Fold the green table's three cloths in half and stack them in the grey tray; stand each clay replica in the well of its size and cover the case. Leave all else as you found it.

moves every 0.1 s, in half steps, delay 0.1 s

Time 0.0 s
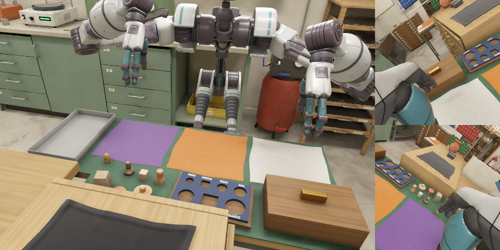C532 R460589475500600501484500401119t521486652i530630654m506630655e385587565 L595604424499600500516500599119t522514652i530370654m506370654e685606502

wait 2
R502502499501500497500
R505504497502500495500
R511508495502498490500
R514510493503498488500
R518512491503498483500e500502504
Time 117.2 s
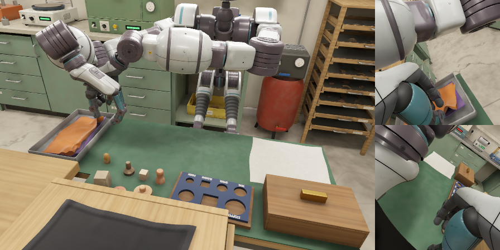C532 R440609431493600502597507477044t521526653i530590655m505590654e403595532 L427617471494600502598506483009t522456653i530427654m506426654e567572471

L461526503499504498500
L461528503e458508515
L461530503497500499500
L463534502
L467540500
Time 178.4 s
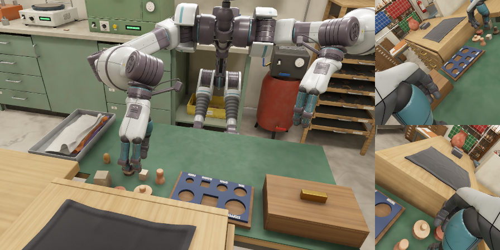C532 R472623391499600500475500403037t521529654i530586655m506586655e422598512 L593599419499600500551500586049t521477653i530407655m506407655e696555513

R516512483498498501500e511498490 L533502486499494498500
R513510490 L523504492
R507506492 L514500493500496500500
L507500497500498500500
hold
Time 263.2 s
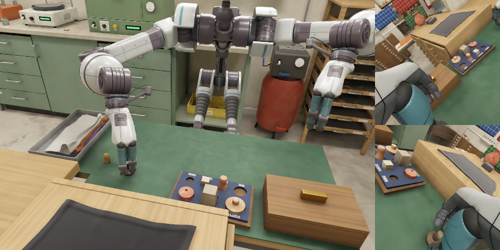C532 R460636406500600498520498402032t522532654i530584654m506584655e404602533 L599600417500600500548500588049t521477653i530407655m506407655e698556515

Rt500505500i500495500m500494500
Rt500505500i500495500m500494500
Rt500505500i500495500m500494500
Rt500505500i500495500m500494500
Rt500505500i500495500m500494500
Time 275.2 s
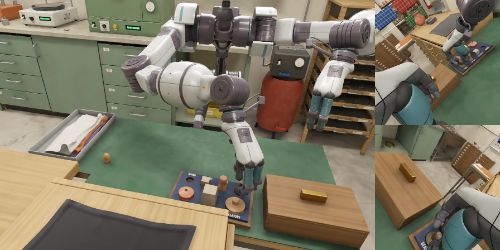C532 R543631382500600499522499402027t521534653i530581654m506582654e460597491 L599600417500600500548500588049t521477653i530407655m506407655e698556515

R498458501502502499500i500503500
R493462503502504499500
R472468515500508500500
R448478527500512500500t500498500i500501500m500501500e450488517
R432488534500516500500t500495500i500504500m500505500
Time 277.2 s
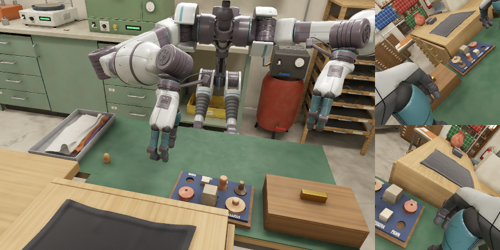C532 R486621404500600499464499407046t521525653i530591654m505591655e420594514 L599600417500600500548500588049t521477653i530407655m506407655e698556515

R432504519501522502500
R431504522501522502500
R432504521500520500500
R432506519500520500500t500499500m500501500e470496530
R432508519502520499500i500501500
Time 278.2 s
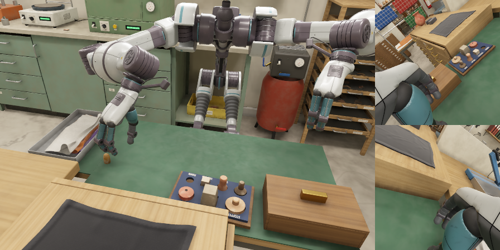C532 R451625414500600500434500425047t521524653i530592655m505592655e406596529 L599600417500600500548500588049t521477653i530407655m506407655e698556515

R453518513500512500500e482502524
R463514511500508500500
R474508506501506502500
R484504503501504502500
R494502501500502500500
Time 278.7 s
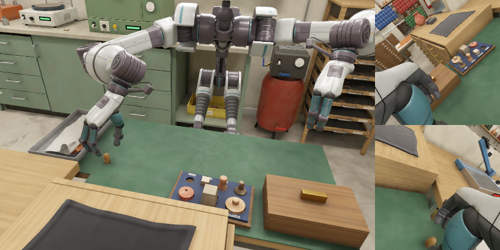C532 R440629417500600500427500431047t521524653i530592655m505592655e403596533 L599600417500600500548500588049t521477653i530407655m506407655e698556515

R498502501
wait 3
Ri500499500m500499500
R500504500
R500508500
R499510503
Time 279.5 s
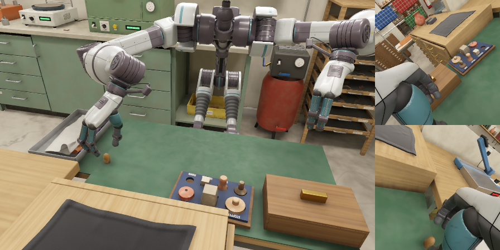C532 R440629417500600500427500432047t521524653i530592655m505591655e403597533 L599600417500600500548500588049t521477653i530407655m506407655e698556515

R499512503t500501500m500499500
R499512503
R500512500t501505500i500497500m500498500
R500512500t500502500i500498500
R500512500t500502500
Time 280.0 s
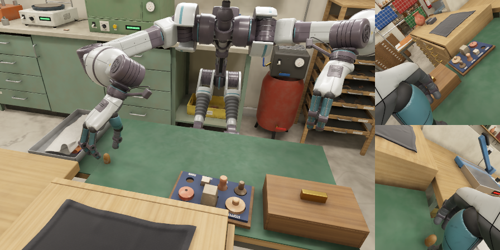C532 R440632417500600500427500432042t521527653i530590655m505590655e402598534 L599600417500600500548500588049t521477653i530407655m506407655e698556515

R500512500t500499500
R500512500
R500512500
R500512500
R500512500
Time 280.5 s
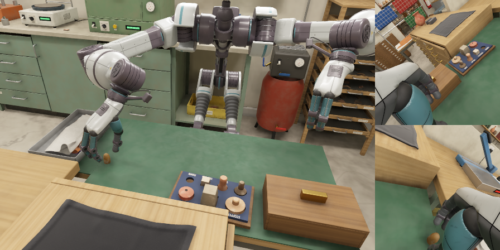C532 R440635417500600500427500432042t521527653i530589654m505589655e402600534 L599600417500600500548500588049t521477653i530407655m506407655e698556515

R500512500
R500512500
R500512500
R500512500
R500508500
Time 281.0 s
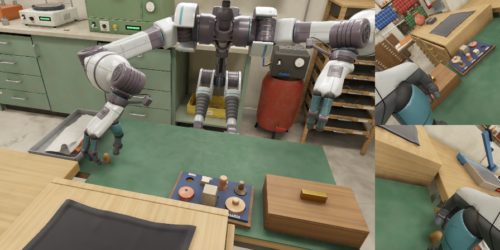C532 R440638418500600500427500432042t521527653i530589654m505589655e403601535 L599600417500600500548500588049t521477653i530407655m506407655e698556515

R500504500
Re499492498
hold
hold
Rt500501500i500499500m500498500
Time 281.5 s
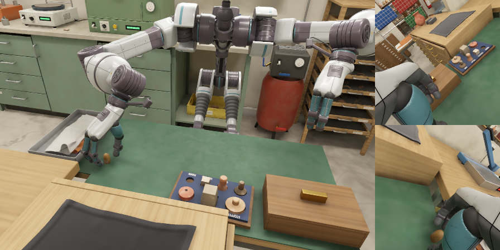C532 R440639417500600500427500432042t521527653i530589654m505589655e402600535 L599600417500600500548500588049t521477653i530407655m506407655e698556515

Rt500505500i500496500m500495500
Ri500495500m500495500
Rt500505500i500495500m500495500
Rt500504500i500495500m500495500
Rt500504500i500495500m500495500
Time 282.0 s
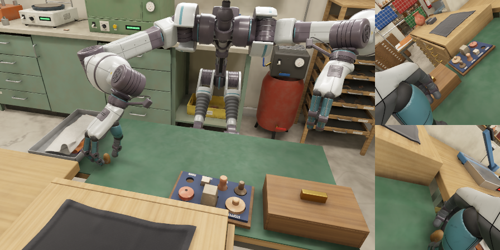C532 R440639417500600500427500432029t522533653i530583655m506582655e402600535 L599600417500600500548500588049t521477653i530407655m506407655e698556515

Rt500504500i500495500m500495500
Rt500504500i500495500m500495500
Rt500504500i500495500m500495500
Rt500504500i500495500m500495500
Rt500504500i500495500m500495500
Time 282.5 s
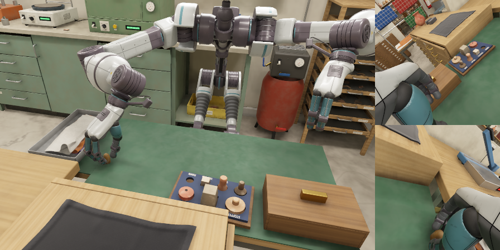C532 R440639417500600500427500432017t522538653i530576655m506575655e402600535 L599600417500600500548500588049t521477653i530407655m506407655e698556515

Rt500505500i500495500m500495500
Rt499500500i500499500m500494500
Rt500503499i500498499m500499499
Rt500507497i499496498m500499498
Rt501509498
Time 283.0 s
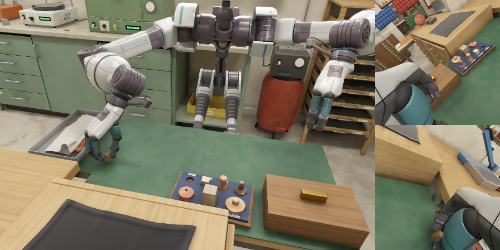C532 R440639418500600500427500432011t521540653i530572654m505571655e402600535 L599600417500600500548500588049t521477653i530407655m506407655e698556515

Rt501507498
Ri500496499m501498499
hold
hold
Ri500495498
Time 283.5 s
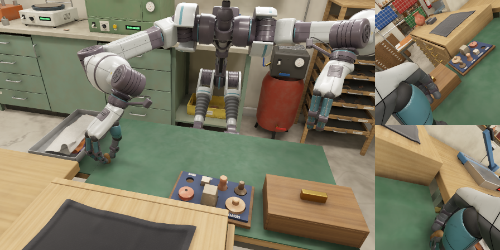C532 R440639417500600500427500432010t521541653i530573655m506571654e402600535 L599600417500600500548500588049t521477653i530407655m506407655e698556515

hold
Rt501507498
hold
Rm500497499
hold
Rt501508498
hold
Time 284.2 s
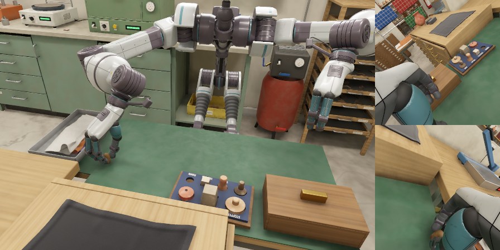C532 R440639417500600500427500432010t521541653i530572654m506571654e402600535 L599600417500600500548500588049t521477653i530407655m506407655e698556515

Ri500495499
hold
R500494500
R500486500t501509498i499494498
R502472499
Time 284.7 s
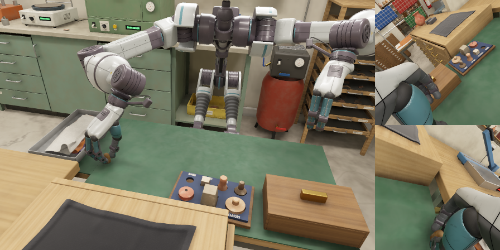C532 R440638417500600500427500432010t521541653i530572655m506571654e402600535 L599600417500600500548500588049t521477653i530407655m506407655e698556515

R504464500
R510464498
R515472495
R529480491
R544484486
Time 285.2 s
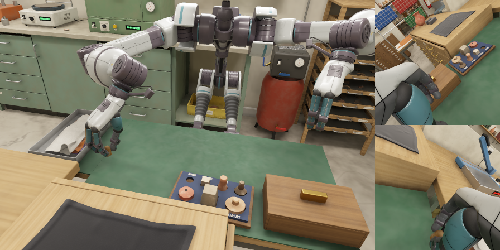C532 R443630417500600500427500432010t521541653i530572655m506571654e404598532 L599600417500600500548500588049t521477653i530407655m506407655e698556515

R557488480e530494460
R568490475e536494454
R575490471499500503500e544496448
R581492471e550498446
R581496471e552500447
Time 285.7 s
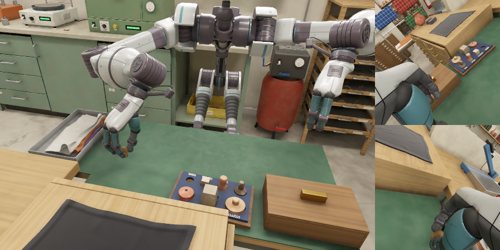C532 R461628410499600500427499432010t521541653i530572655m506571654e414597520 L599600417500600500548500588049t521477653i530407655m506407655e698556515

R579496470e555500448
R577498470e553500453
R571498473e550498456
R570500474t502508498e550498461
R570500474e554496459
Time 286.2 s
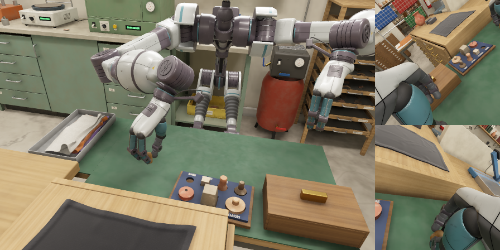C532 R480627403499600500427499432010t521541653i530572655m506571654e428597508 L599600417500600500548500588049t521477653i530407655m506407655e698556515

R571500473497500499500
R570502471
R569502472
R565502474
R558502477e547494473
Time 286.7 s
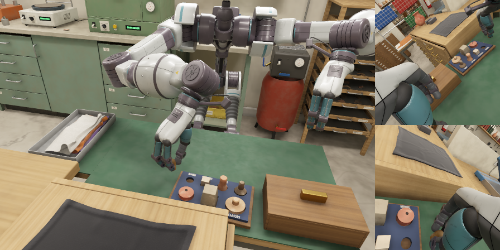C532 R498628396499600499427499432010t522541653i530572655m506571654e442597498 L599600417500600500548500588049t521477653i530407655m506407655e698556515

R551502481e544490475
R537510485
R526522490
R514524493
R509518496
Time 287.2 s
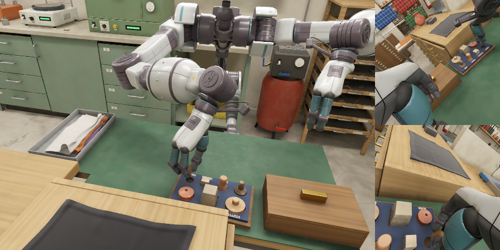C532 R507631392499600499427499432010t522541653i530572655m506571654e450597494 L599600417500600500548500588049t521477653i530407655m506407655e698556515

R504508498
R502502499
hold
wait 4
R501502502
R502504504
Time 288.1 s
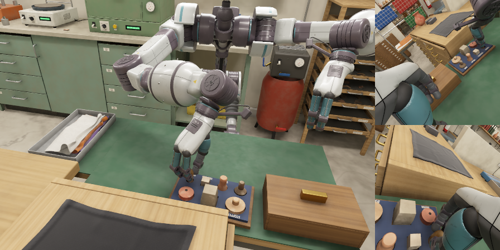C532 R507632392499600499427499432010t522541653i530572655m506571654e451598494 L599600417500600500548500588049t521477653i530407655m506407655e698556515

R502504504
R501504502
R501506502
R500506500
R500506500
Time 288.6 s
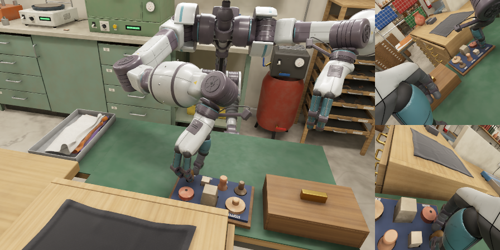C532 R508634392499600499427499432010t522541653i530572655m506571654e451599495 L599600417500600500548500588049t521477653i530407655m506407655e698556515

R500506500
R500506500
R500506500
R500506500
R500506500
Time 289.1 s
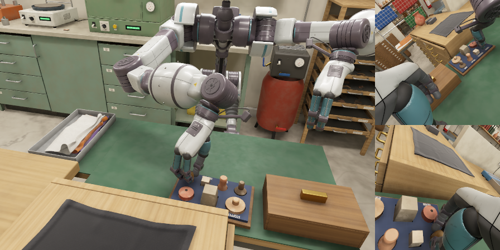C532 R508635392499600499427499432010t522541653i530572655m506571654e451600495 L599600417500600500548500588049t521477653i530407655m506407655e698556515

R500506500
R500506500
R500504500
R500504500
hold
R500500500
hold
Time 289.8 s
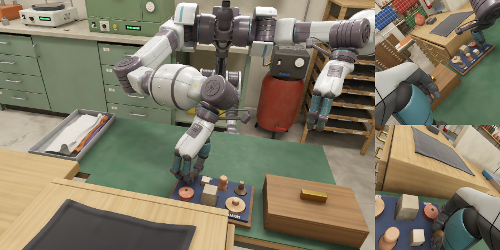C532 R508636392499600499427499432010t522541653i530572654m506571654e451600495 L599600417500600500548500588049t521477653i530407655m506407655e698556515

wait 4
Rt502507498i500495498
Rt501503500i500498500m500499500
Rt500499500i500501500m500501500
hold
Rt500499500i500501500m500501500
Rt500499500i500501500m500501500
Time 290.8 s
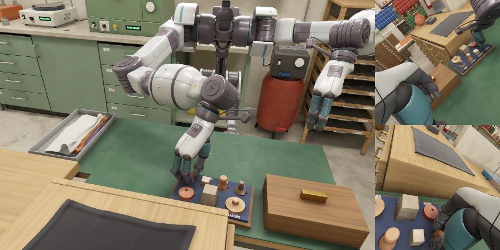C532 R508636392499600499427499432013t522540653i530573655m506572655e451600495 L599600417500600500548500588049t521477653i530407655m506407655e698556515

Rt500497500i500503500m500503500
Rt500493500i500508500m500509500
Rt500491500i500508500m500510500
Rt500492500m500507500
Rt500494500
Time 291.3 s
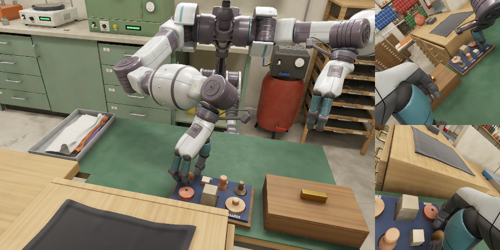C532 R508636392499600499427499432031t521531653i530582655m506583655e451600495 L599600417500600500548500588049t521477653i530407655m506407655e698556515

hold
Rt500499500
Rt500501500
hold
Rt500502500
Rt500502500
Rt500502500
Rt500502500
hold
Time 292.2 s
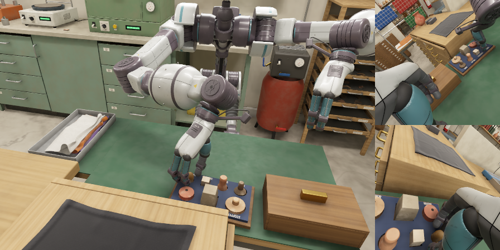C532 R508636392499600499427499432031t522531653i530583655m506583655e451600495 L599600417500600500548500588049t521477653i530407655m506407655e698556515

hold
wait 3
R500494500 L498500496i500501500m500501500
R500488500 L498500490500498500500
R500478500 L496502482
R500470500t500501500 L493502475500496500500t500499500
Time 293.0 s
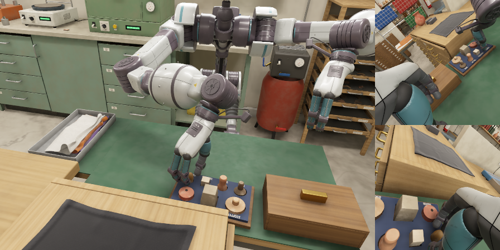C532 R508634392499600499427499432030t522532653i530583655m506583655e451599495 L598600416500600500548500588049t521477653i530408655m506408655e697556513

R499464498 L491502467500494500500
R500462500500498500500t500499500i500502500m500502500 L489502459500494500500
R496468502498492501500 L487506453500494500500
R492478506495484504500i500502500 L486506447499492498500e466488465
R482486513494476505500t500499500e453492522 L485506445497490499500e464486466
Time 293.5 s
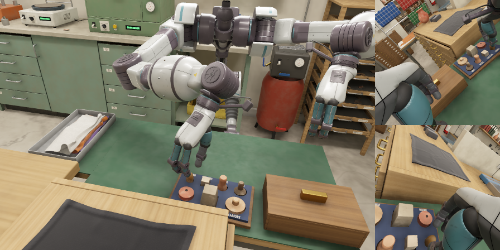C532 R507626392499600498429498429033t522532653i530584655m506585655e448596495 L596601406500600501543499590048t521476653i530408655m506408655e690554506

R474488519494472505500e441494530 L483506444497490499500e464490466
R465488523494472505500e433496536 L485510445498490501500e466496465
R461494525494472505500 L485510445498490501500
R459496526493472503500 L488512451498490501500
R462496527493472503500t500498500i500502500m500502500 L488510455499490498500
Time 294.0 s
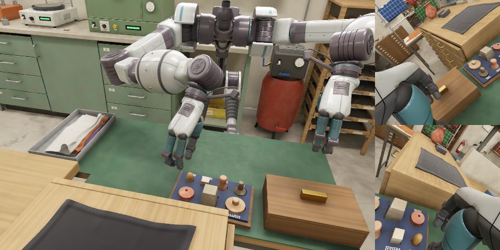C532 R499623397494599491449489415034t522531653i530585655m506585655e432596504 L592603391499600500535500594048t521476653i530408655m506408655e681553497

R465498525493470503500t500497500i500503500m500503500 L488510461499492498500
R467498524492470502500t500497500 L490508465497494499500
R469502523491470500500 L494512468498496501500e475496481
R471502523490470498500 L492512468498496501500e476496482
R471502523490470498500 L492512468500496500500
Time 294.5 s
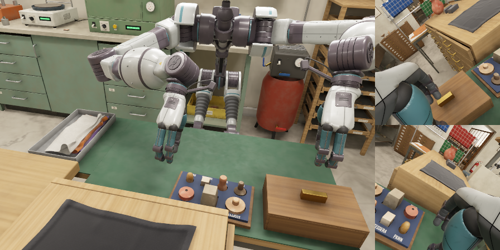C532 R491623403495598481473481406039t521528653i530588655m506588655e416598518 L589606382500600501530500596048t521476653i530408655m506408655e674553491

R469502523490470498500e444502560 L493514470499496498500
R472502524491470500500e447498560 L492512473499496498500
R470502525491470500500e448500564 L494512474498496501500
R472502524490470498500e456502561 L493512475498496501500
R471502523490470498500 L493514477500496500500
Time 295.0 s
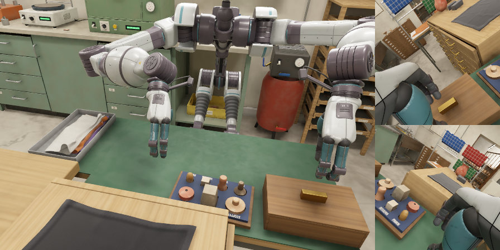C532 R484623409501596472499472404040t521528653i530588655m506588655e403598533 L587609374500600500526500597048t521476653i530408655m506408655e668554487

R471506523492470497500 L495516480500496500500
R472506524493470499500 L496516482500496500500
R474504524491470500500 L498514486499496498500
R477504522491472500500 L497512488499496498500
R480506518495478498500 L498512492
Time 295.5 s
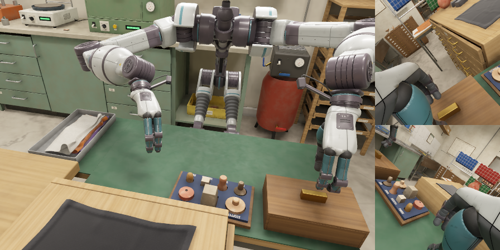C532 R477623415509593466524464410040t521528653i530588655m506588655e394598547 L586613369500600501523499597048t521476653i530408655m506408655e664555484

R486504513496484497500 L499510494498498501500
R490502507496488497500
R494502505497492499500 L500504500
hold
hold
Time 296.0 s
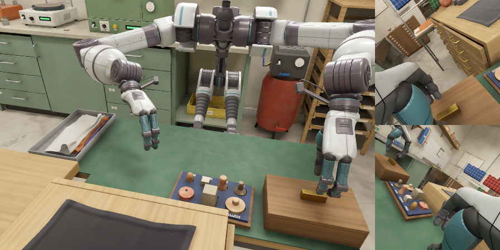C532 R474624418514592464534461415040t521528653i530588655m506588655e392597552 L586615368500600500521500598048t521476653i530408655m506408655e664556484

hold
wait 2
L499500498t500499500i500501500m500501500
L497502499t501495499i500504499m500502499
L495506498t500499500i500501500m500501500
L495508498t500495500i500503500m500502500
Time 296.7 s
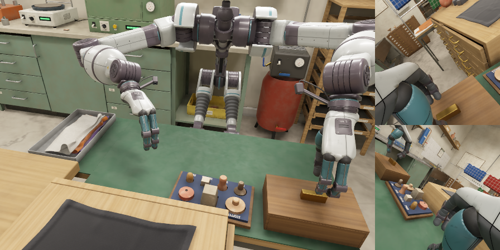C532 R474624418514592464534461415040t521528653i530588655m506588655e392597552 L585615368500600500521500598043t521473653i530410654m506409654e664556484

L495510498t500501500i500500501m500500501
L495510498t500501500
L495510498i500499500
L495510498t500499500i500503499m500503499
L497512499502500499500t500499500m500501499
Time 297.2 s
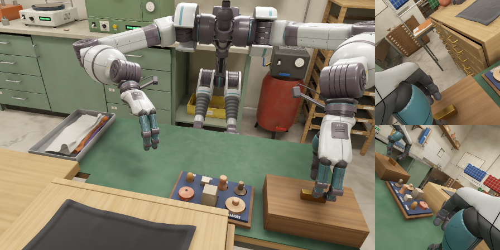C532 R474624418514592464534461415040t521528653i530588655m506588655e392597552 L584618368500600500521500598042t521474653i530411655m506410655e663558483

L497512499t500496500i500504500m500502500
L500512500t500498500i500501500m500502500
L500512500m500501500
L500514500t500494499i500503499m500502499e501498502
L500512500t500500501i500499500m500501500
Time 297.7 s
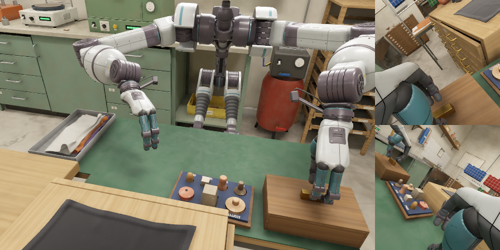C532 R474624418514592464534461415040t521528653i530588655m506588655e392597552 L584621368500600501521499598035t521470653i530415654m506413654e662559482

L500512500t500497500i500502500m500501500
L500512500t500502501i500499501
L500514500t500501500
L500512500
L500512500
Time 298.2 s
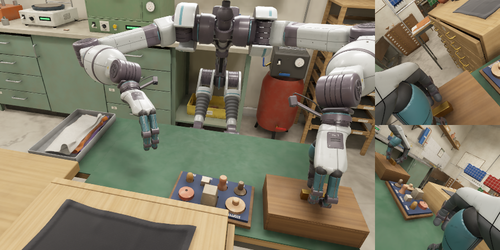C532 R474624418514592464534461415040t521528653i530588655m506588655e392597552 L584624368500600501521499598035t521470653i530414655m506414654e662560482

L500508500
L500506500
hold
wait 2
Lt500497500i500503500m500502501
Lt500495500i500506500m500504501
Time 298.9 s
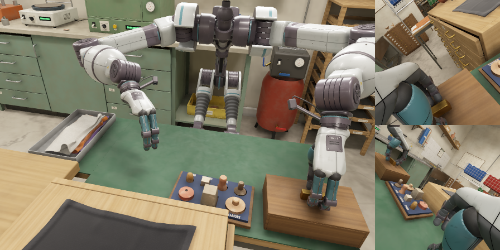C532 R474624418514592464534461415040t521528653i530588655m506588655e392597552 L584626368500600501521499598035t521470653i530414655m506414654e662560482

Lt500495500i500506500m500505500
Lt500495500i500506500m500506500
Lt500496500i500506500m500506500
Lt500496500i500506500m500505500
Lt500496500i500506500m500506500
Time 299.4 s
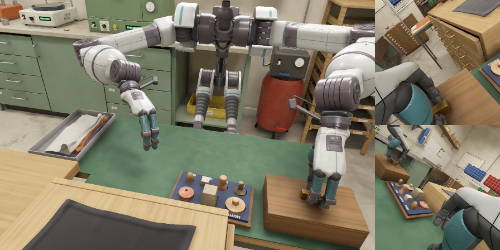C532 R474624418514592464534461415040t521528653i530588655m506588655e392597552 L584626368500600501521499598019t522462653i530423655m506422655e662560482

Lt500495500i500501500m500506500
Lt500495500i500500499m500500499
Lt500497499i500505499m500502499
Lt501484495i500515496m500507497
Lt503472488i499523491m500512495
